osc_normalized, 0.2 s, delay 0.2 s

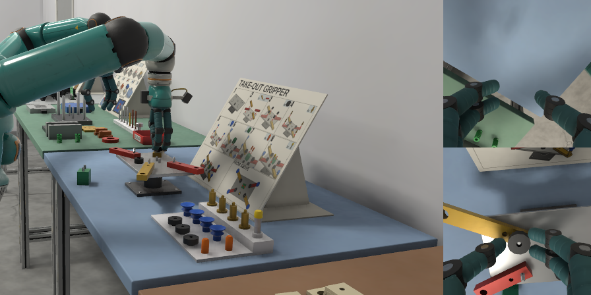R 509 11 952, 0 0 -100, 9 -100 0, 26, tips 0 -22 144, 12 21 146, -12 22 146. L 392 335 1005, 0 0 -100, -78 -63 0, 41, tips 0 30 145, 12 -29 146, -12 -29 146. Base. Camera 250 -1367 1217, 29 94 -19, 96 -29 5

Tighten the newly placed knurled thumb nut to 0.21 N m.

[-0.003, -0.003, 0.001, -0.006, -0.006, 0.689, 0.54, 0.000, -0.007, 0.003, 0.000, 0.006, 0.001, 0.000, 0.000, 0.000, 0.000, 0.000, 0.000, 0.000, 0.000, 0.000, 0.35, 0.000, 0.000, 0.000, 0.000, 0.000, 0.000, 0.000, 0.000, 0.000, 0.000, 0.000, 0.000]
